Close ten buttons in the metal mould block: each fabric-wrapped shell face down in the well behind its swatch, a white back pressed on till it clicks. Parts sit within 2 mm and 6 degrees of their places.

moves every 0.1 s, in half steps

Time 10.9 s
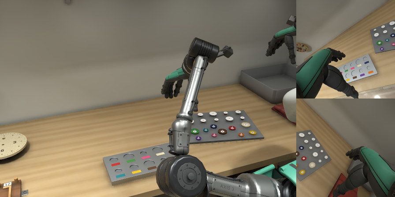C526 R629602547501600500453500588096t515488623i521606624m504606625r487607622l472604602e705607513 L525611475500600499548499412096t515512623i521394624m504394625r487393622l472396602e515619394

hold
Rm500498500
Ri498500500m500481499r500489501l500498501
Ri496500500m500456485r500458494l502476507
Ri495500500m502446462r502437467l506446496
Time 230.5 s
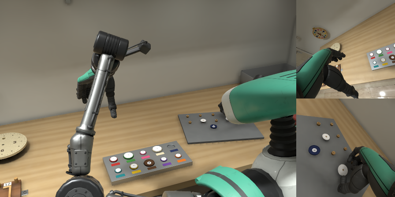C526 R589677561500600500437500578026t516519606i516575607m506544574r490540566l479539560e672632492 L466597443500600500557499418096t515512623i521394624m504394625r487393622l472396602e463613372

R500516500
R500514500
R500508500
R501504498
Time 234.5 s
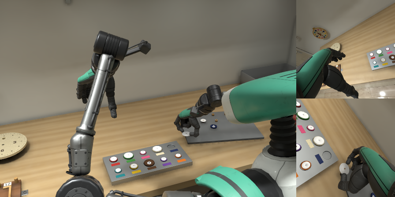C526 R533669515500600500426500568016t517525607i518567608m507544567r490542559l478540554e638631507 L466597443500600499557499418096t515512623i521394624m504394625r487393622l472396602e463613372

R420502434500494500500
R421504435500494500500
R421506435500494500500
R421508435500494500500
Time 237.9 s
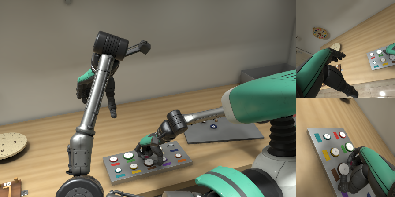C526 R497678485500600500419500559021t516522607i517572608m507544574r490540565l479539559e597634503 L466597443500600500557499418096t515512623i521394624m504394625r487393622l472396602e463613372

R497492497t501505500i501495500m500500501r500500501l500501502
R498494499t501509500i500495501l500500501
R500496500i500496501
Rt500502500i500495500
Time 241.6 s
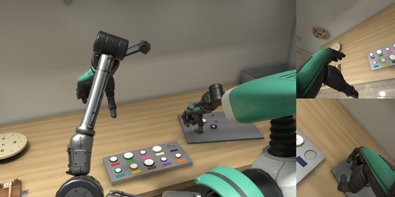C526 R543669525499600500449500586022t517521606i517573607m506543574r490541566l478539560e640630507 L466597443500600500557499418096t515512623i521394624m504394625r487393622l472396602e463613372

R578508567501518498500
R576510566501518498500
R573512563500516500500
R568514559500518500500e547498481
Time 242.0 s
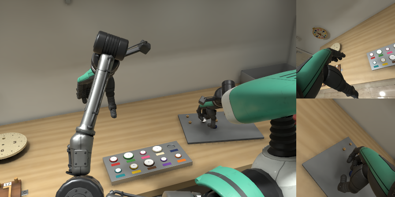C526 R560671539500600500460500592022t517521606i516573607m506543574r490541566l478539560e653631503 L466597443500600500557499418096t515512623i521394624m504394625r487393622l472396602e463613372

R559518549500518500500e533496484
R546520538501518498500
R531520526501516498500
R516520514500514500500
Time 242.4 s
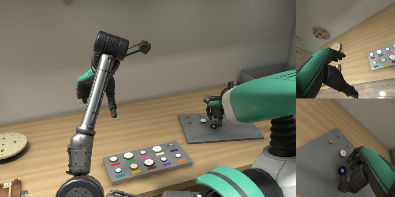C526 R568676547500600500472500596022t517521606i517573607m506543574r490541566l478539560e658631501 L466597443500600500557500418096t515512623i521394624m504394625r487393622l472396602e463613372

R506514506
R502506501
R501500498500502500500
hold
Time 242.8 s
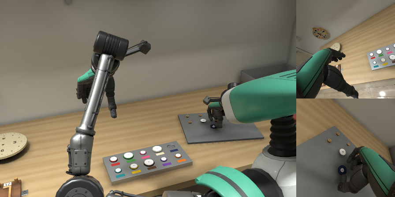C526 R569677547500600500474500597022t517521606i517573607m506543574r490541566l478539560e658632501 L466597443500600500557499418096t515512623i521394624m504394625r487393622l472396602e463613372

hold
R500508500
R502516501
R502520501
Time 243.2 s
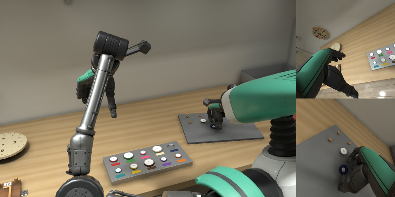C526 R569679547500600500475500597022t517521606i517573607m506543574r490541566l478539560e658632501 L466597443500600500557499418096t515512623i521394624m504394625r487393622l472396602e463613372

R500518500
R501514498
R501510498
hold
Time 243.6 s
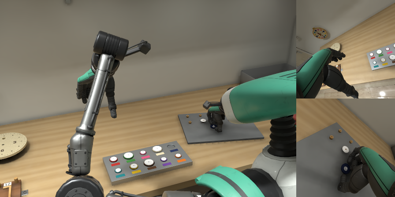C526 R569682547500600500475500597022t517521606i517573607m506543574r490541566l478539560e658633501 L466597443500600500557499418096t515512623i521394624m504394625r487393622l472396602e463613372

R500504500
Rt500502500i500498501
Rt500505500i500496501
hold
Ri500496500
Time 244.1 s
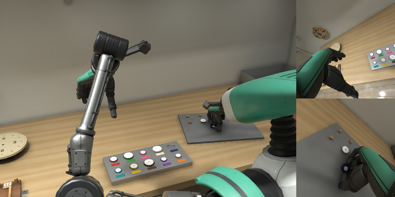C526 R569682548500600500475500597016t517525606i517570607m506543574r490541566l478539560e658633501 L466597443500600500557499418096t515512623i521394624m504394625r487393622l472396602e463613372

Ri501496500
Rt501501500i501496501
Rt501502500i501496501
Rt500499500i499499500
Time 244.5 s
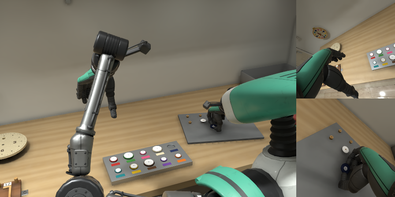C526 R569682548500600500475500597014t517526606i518567607m506543574r490541566l478539560e658633501 L466597443500600500557499418096t515512623i521394624m504394625r487393622l472396602e463613372

Rt500500499i500499499m501500497r500500497l501501498
Rt500503499i500498499
Rm500500497r500500497l501500497
Rm500500497r500500497l500500498
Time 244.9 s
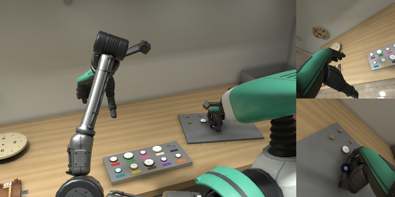C526 R569682547500600500475500597013t517527606i518566607m506543571r490541563l479540557e658633501 L466597443500600500557499418096t515512623i521394624m504394625r487393622l472396602e463613372

hold
R500500500m500501498r500501498l500501498
R500494500
R500488500
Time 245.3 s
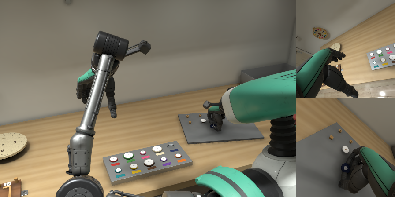C526 R569681547500600500475500597013t517527606i517567607m506544568r490541560l479540555e658633501 L466597443500600499557499418096t515512623i521394624m504394625r487393622l472396602e463613372

R500480500
R499476497500498500500
R490468492500494500500
R478464484500488500500
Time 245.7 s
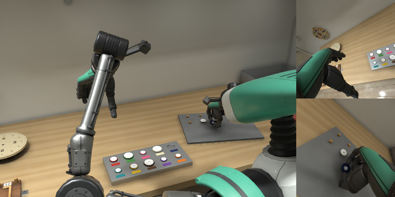C526 R568677547500600500473500596013t517527606i517567607m506544568r490541560l479541555e658632501 L466597443500600500557499418096t515512623i521394624m504394625r487393622l472396602e463613372

R459466468500482500500
R439470457500476500500
R426476447500474500500
R419484441500474500500
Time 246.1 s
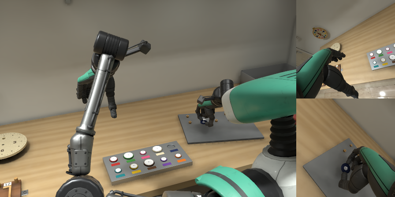C526 R554670536500600500455500589013t517527606i517567607m506544568r490541560l479541555e651631504 L466597443500600499557499418096t515512623i521394624m504394625r487393622l472396602e463613372

R416490438500474500500e442492519
R416494439500476500500
R416500439500476500500
R416504439499474502500
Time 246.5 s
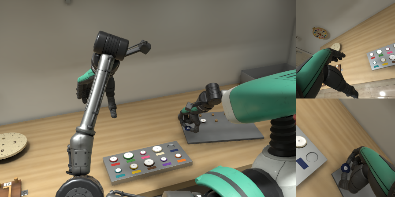C526 R538669525501600500441500581013t517527606i517567607m506544568r490541560l479541555e637630507 L466597443500600499557499418096t515512623i521394624m504394625r487393622l472396602e463613372

R421508442499474502500i501497500m500500499
R429512449500474500500
R445516459502474501500
R458520468501476503500
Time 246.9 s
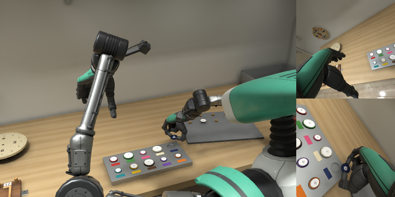C526 R522672513501600501425500566013t517527606i518566608m506544567r490541560l479541555e625631508 L466597443500600500557499418096t515512623i521394624m504394625r487393622l472396602e463613372

R475520480499480502500
R488516491500486500500
R497508497500492500500
hold
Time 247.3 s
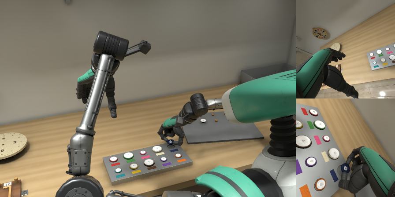C526 R519675511500600500419500559013t517527606i518566608m506544567r490541560l479541555e623633508 L466597443500600500557499418096t515512623i521394624m504394625r487393622l472396602e463613372

hold
hold
R501508503
R503516503
R504516501
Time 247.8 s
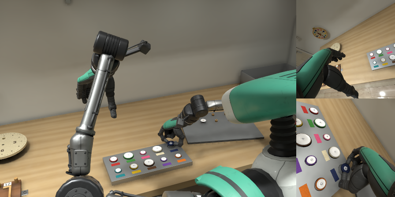C526 R519677511500600500419500559013t517527606i518566608m506544567r490541560l479541555e624634508 L466597443500600500557499418096t515512623i521394624m504394625r487393622l472396602e463613372

R502512501
R500510500
R500506500t500501500
R500502500i500499500
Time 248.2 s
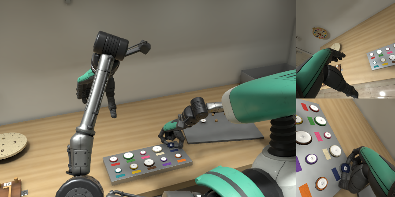C526 R519679511500600500419500559013t517527606i518566608m506544567r490541560l479541555e624635508 L466597443500600500557499418096t515512623i521394624m504394625r487393622l472396602e463613372

Rt500499500i500501500
Rt500498500i500502500
R500502500t500498500i500502500
Rt500497500i500503500
